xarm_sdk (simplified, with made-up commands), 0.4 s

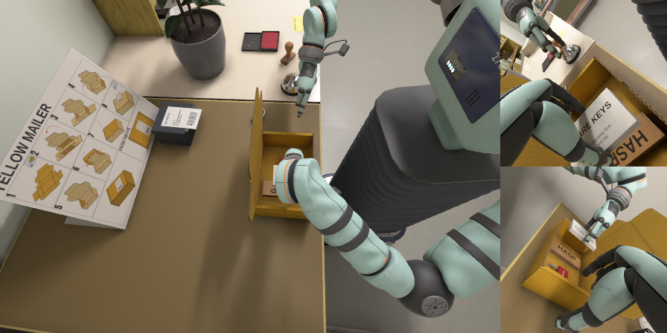R 392 -75 132, 8 19 -98, 38 90 20, 40, tips 12 3 105, 12 75 105, 5 36 62. L 446 119 112, 7 -1 -100, 11 99 0, 39, tips 12 1 104, 12 -63 105, 5 -38 52. Base. Camera 520 371 680, 5 -44 -90, -100 4 -7
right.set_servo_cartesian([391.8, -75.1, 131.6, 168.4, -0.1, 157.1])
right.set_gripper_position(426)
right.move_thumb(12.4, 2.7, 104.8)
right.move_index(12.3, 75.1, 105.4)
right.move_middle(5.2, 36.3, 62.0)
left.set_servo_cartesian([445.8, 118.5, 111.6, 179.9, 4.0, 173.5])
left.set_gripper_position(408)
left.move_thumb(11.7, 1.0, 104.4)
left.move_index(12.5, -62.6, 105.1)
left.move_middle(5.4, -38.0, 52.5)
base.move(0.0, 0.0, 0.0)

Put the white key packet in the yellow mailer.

right.set_servo_cartesian([391.8, -75.3, 131.5, 168.4, -0.1, 157.1])
right.set_gripper_position(425)
right.move_thumb(12.5, 3.2, 104.7)
right.move_index(12.4, 75.3, 105.4)
right.move_middle(5.2, 36.6, 61.7)
left.set_servo_cartesian([458.7, 116.6, 80.1, 179.9, 4.0, 173.5])
left.set_gripper_position(248)
left.move_thumb(12.0, -10.2, 105.4)
left.move_index(13.9, -51.0, 103.1)
left.move_middle(5.4, -37.5, 53.2)
base.move(-0.1, 0.2, 0.0)
